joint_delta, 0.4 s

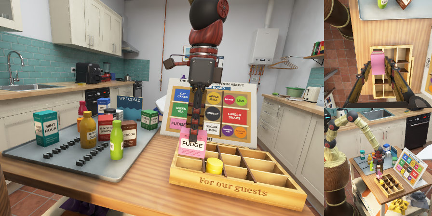R joints 42 20 31 97 1 32 46, 432 -359 146, 0 0 -100, 100 2 0, 41. Torso joints 361. Base. Camera 39 -360 288, 95 22 -22, 24 -97 7

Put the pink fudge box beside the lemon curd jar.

R496513506495489491513494 B500500500
